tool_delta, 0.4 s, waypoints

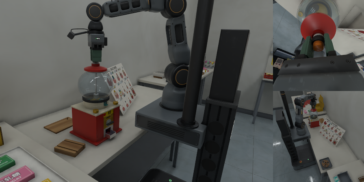R -175 96 797, 0 100 0, -39 0 92, 31. Base. Camera 464, 2 29 96, 100 -5 0

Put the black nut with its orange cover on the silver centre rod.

R502500500500499500513 B500500500
